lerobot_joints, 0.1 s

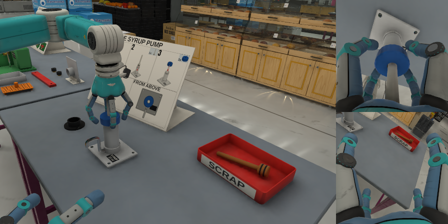R joints 20 51 -20 143 -125 48 -59, 390 -117 184, 53 80 -30, 72 -60 -34, 126, tips 0 -73 123, 72 0 123, 0 72 123, -72 0 123. L joints 64 78 -56 121 -86 91 72, 388 321 115, -1 0 -100, 97 26 -1, 61, tips 0 37 123, 37 0 123, 0 -38 123, -37 0 123. Torso joints 404. Base. Camera 472 -319 453, 11 89 -45, 99 -10 4
{"right_j1.pos": 20.4, "right_j2.pos": 50.6, "right_j3.pos": -19.7, "right_j4.pos": 142.9, "right_j5.pos": -124.6, "right_j6.pos": 47.8, "right_j7.pos": -58.5, "right_grip.pos": 100, "right_thumb_x.pos": 0.0, "right_thumb_y.pos": -72.5, "right_thumb_z.pos": 123.2, "right_index_x.pos": 72.4, "right_index_y.pos": 0.0, "right_index_z.pos": 123.3, "right_middle_x.pos": 0.0, "right_middle_y.pos": 72.4, "right_middle_z.pos": 123.3, "right_ring_x.pos": -72.4, "right_ring_y.pos": 0.0, "right_ring_z.pos": 123.3, "left_j1.pos": 64.4, "left_j2.pos": 78.5, "left_j3.pos": -55.8, "left_j4.pos": 121.3, "left_j5.pos": -86.5, "left_j6.pos": 90.6, "left_j7.pos": 72.1, "left_grip.pos": 49, "left_thumb_x.pos": 0.0, "left_thumb_y.pos": 37.0, "left_thumb_z.pos": 122.6, "left_index_x.pos": 37.4, "left_index_y.pos": 0.0, "left_index_z.pos": 123.0, "left_middle_x.pos": 0.0, "left_middle_y.pos": -37.6, "left_middle_z.pos": 122.6, "left_ring_x.pos": -37.3, "left_ring_y.pos": 0.0, "left_ring_z.pos": 122.7, "t1.pos": 404.0, "forward.pos": 0.0, "left.pos": 0.0, "turn_left.pos": 0.0}

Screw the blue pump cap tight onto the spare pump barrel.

{"right_j1.pos": 20.4, "right_j2.pos": 50.6, "right_j3.pos": -19.6, "right_j4.pos": 142.9, "right_j5.pos": -124.6, "right_j6.pos": 47.8, "right_j7.pos": -58.6, "right_grip.pos": 100, "right_thumb_x.pos": 0.0, "right_thumb_y.pos": -72.5, "right_thumb_z.pos": 123.2, "right_index_x.pos": 72.3, "right_index_y.pos": 0.0, "right_index_z.pos": 123.3, "right_middle_x.pos": 0.0, "right_middle_y.pos": 72.3, "right_middle_z.pos": 123.3, "right_ring_x.pos": -72.3, "right_ring_y.pos": 0.0, "right_ring_z.pos": 123.3, "left_j1.pos": 64.2, "left_j2.pos": 78.6, "left_j3.pos": -55.7, "left_j4.pos": 121.4, "left_j5.pos": -86.4, "left_j6.pos": 90.4, "left_j7.pos": 96.6, "left_grip.pos": 43, "left_thumb_x.pos": 0.0, "left_thumb_y.pos": 33.0, "left_thumb_z.pos": 122.6, "left_index_x.pos": 32.4, "left_index_y.pos": 0.0, "left_index_z.pos": 123.0, "left_middle_x.pos": 0.0, "left_middle_y.pos": -33.6, "left_middle_z.pos": 122.6, "left_ring_x.pos": -33.3, "left_ring_y.pos": 0.0, "left_ring_z.pos": 122.7, "t1.pos": 404.0, "forward.pos": 0.0, "left.pos": 0.0, "turn_left.pos": 0.0}
